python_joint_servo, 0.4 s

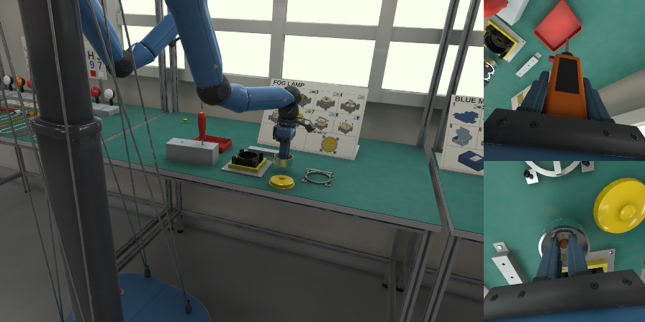R joints 24 11 74 1 -86 -121, 462 -380 58, -1 2 -100, -99 -13 0, 15. L joints -20 20 108 7 -114 -22, 529 22 322, 20 -19 -96, 71 70 1, 46. Torso joints 830. Base. Camera -693 -817 567, 81 43 -40, 48 -88 3
right.servo_j([0.414, 0.189, 1.300, 0.015, -1.501, -2.120])
right.gripper.move(0.015)
left.servo_j([-0.357, 0.356, 1.893, 0.118, -1.991, -0.376])
left.gripper.move(0.046)
torso.move(0.830)
base.move(0.000, 0.000, 0.000)

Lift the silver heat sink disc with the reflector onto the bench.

right.servo_j([0.420, 0.219, 1.159, 0.012, -1.386, -2.127])
right.gripper.move(0.030)
left.servo_j([-0.357, 0.356, 1.897, 0.118, -1.994, -0.375])
left.gripper.move(0.037)
